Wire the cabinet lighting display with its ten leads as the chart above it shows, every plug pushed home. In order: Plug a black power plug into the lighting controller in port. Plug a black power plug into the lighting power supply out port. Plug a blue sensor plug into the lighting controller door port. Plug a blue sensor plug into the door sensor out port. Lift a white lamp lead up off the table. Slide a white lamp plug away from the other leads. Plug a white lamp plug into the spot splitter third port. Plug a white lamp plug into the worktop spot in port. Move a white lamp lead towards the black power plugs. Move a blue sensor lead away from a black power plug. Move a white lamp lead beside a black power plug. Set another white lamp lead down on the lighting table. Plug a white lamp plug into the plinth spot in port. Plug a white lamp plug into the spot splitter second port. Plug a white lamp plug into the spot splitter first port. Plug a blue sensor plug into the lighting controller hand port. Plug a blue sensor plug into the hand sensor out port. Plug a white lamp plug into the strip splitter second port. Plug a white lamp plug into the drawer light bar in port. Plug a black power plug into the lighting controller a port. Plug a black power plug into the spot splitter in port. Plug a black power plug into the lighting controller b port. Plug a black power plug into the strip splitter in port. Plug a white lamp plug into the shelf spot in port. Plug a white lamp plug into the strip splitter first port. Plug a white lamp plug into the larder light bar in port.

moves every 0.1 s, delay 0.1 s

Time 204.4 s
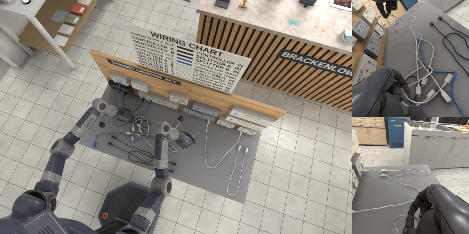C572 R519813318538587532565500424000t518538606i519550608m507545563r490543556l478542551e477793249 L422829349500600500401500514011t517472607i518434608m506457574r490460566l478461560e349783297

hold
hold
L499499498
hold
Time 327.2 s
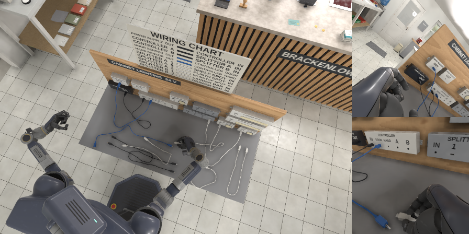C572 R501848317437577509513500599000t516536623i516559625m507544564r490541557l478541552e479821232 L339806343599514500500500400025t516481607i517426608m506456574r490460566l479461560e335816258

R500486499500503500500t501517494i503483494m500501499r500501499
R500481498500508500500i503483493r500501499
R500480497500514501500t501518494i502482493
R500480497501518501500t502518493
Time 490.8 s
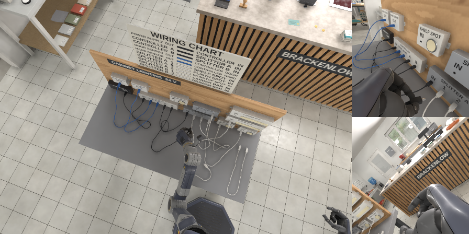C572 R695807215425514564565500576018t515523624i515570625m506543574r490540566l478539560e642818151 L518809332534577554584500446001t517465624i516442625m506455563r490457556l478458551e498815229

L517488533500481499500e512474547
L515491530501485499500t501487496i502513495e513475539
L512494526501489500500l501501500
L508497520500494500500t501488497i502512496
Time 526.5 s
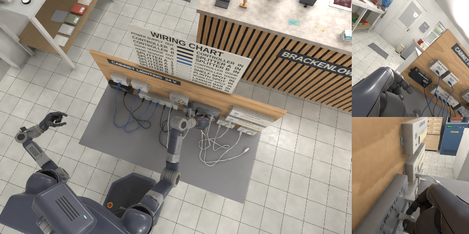C572 R538805349520580557594501467000t514537623i516559625m506545563r490543556l478542550e489801261 L331806345599514501501500400019t515477624i515429625m506457574r490460566l479461560e330818263

Rt504522491i505475489
Ri502475488
hold
R499500501
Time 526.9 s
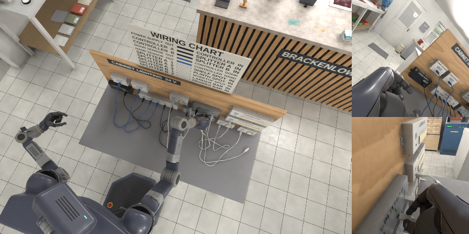C572 R538805349520580557594501467000t514537623i516559625m506545563r490543556l478542550e489801261 L331806345599514501501500400019t515477624i515429625m506457574r490460566l479461560e330818263

hold
hold
hold
Rt506522491
R498500502500502500500
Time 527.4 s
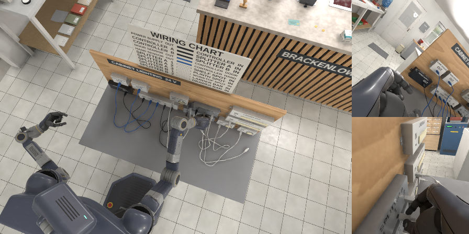C572 R539805349520580557594501467000t514537623i517559625m506545563r490543556l478542550e489801261 L331806345599514501501500400019t515477624i515429625m506457574r490460566l479461560e330818263

R497501502502507499500
R496501502502508499500
hold
hold
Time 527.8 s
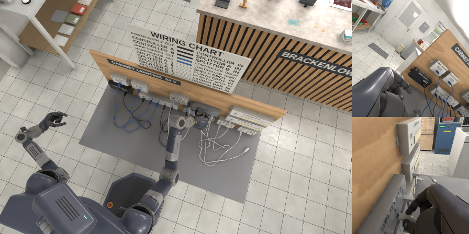C572 R538805349525579556591500459000t515537623i517558625m506545563r490543556l478542550e487800263 L331806345599514501501500400019t515477624i515429625m506457574r490460566l479461560e330818263

R500500502501500500500
hold
hold
hold
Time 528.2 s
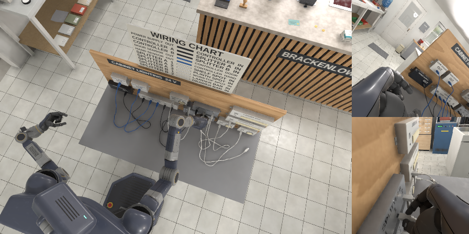C572 R538805349525579556591501458000t515537623i517558625m506545563r490543556l478542550e487800263 L331806345599514501501500400019t515477624i515429625m506457574r490460566l479461560e330818263

R501500503500497500500
R502500504500496500500
R501500505
R500501507
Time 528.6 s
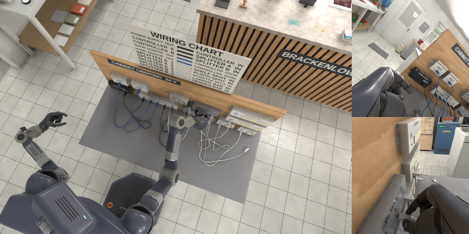C572 R538805350524579557592501461000t515537623i517558625m506545563r490543556l478542550e488800263 L331806345599514501501500400019t515477624i515429625m506457574r490460566l479461560e330818263

R500501506500500500500
hold
Rt507523490i504476489
hold
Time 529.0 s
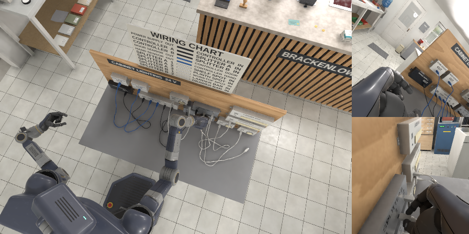C572 R538805350524579556592500460000t514537623i517559625m506545563r490543556l478542550e488800263 L331806345599514501501500400019t515477624i515429625m506457574r490460566l479461560e330818263

hold
hold
R500499505
R500499506t508526488i506472487
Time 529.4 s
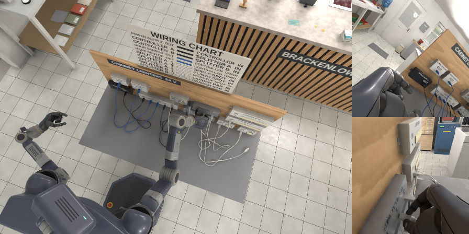C572 R538805350524579556592500460000t514537623i516559625m506545563r490543556l478542550e488800263 L331806345599514501501500400019t515477624i515429625m506457574r490460566l479461560e330818263

R500502506t508527487i506472486
R500504506i506471486
R500502506500500500500
R500500507
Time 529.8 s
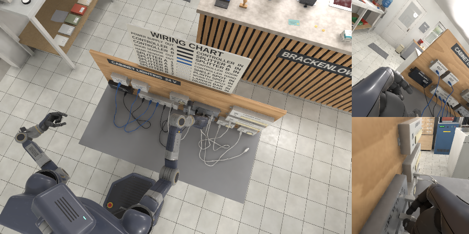C572 R538805350524579556591500460000t515538623i516559625m506545563r490543556l478542550e487799264 L331806345599514501501500400019t515477624i515429625m506457574r490460566l479461560e330818263

R501501507
R501504507
hold
R500501506
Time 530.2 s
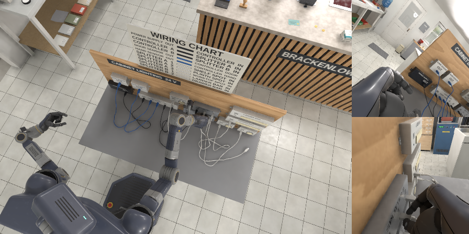C572 R538805351525580555591500459000t515538623i516559625m506545563r490543556l478542550e487799264 L331806345599514501501500400019t515477624i515429625m506457574r490460566l479461560e330818263

R500500506
hold
hold
R502500503t508525489i506470485
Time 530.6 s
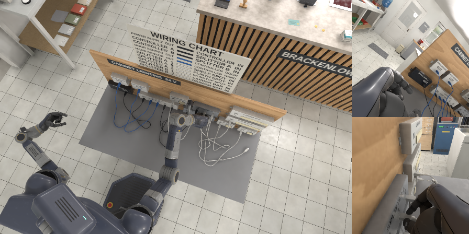C572 R538805351525580555591500459000t515538623i516560625m506545563r490543556l478542550e487799265 L331806345599514501501500400019t515477624i515429625m506457574r490460566l479461560e330818263

R504500500t506519492i504477490
R504500498t502507498i501492498
R503500498501500500500t499500500i499501500
R503499499t499499500i497503500
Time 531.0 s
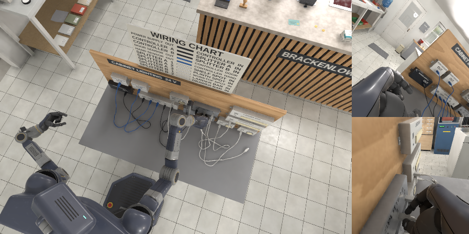C572 R538805351524579556592501460001t515536623i517560625m506545563r490543556l478542550e488799264 L331806346599514501501500400019t515477624i515429625m506457574r490460566l479461560e330818263

R502499497t500501499i499501500
R499494488t501501499i499501500
R495489478t501495500i499506500m500500501r500500501l500500501
R494492466500503500500t501489500i500508500m500498504r500499504l500498504
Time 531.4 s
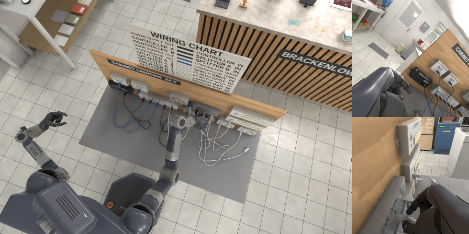C572 R538803346524579556591501460004t515535623i515562625m506545563r490543556l478542551e487802261 L331806346599514501501500400019t515477624i515429625m506457574r490460566l479461560e330818263

R496499458500505500500i500508500m500498508r500497505l501497504e498518478
R506505455501507499500t500493501m500499504r500498506l501499503e499518475
R515510456501508499500m500498504r500499503l501498503
R521512457500509500500m500499504r500500502l501498503
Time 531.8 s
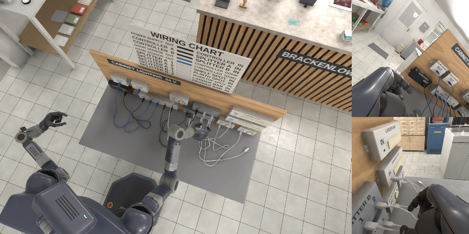C572 R540804328530578555587500451018t515523624i515570625m506543569r490540562l479540555e486810250 L331806345599514501501500400019t515477624i515429625m506457574r490460566l479461560e330818262

R523512458500509500500r500500502l501498503
R524512459500509500500r500500502l500500502
R524512459500509500500m500501502r500500502
R525512460500509499500r500500502l500501501
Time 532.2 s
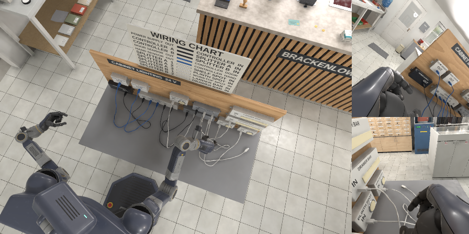C572 R550810310537578550580501440018t515524624i515571625m506542573r490540564l479538558e484815241 L331806346599514501501500400019t515477624i515429625m506457574r490460566l479461560e330818262

R525512460501509499500r500500502l500501501
R525512460501509499500m500501501
R525513460500509499500l500500501
R525513460500508500500
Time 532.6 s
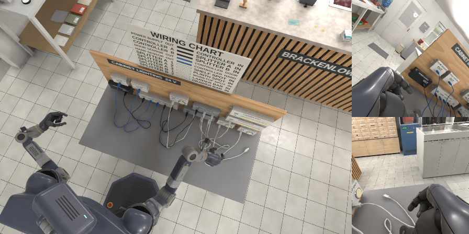C572 R562815292545577545571500429018t515524624i515571625m506543574r490540566l478539559e481818234 L331806346599514501501500400019t515477624i515429625m506457574r490460566l479461560e330818263

R525512461500508500500
R524511463500508499500e500503488
R521511467500508499500
R517508473501506500500
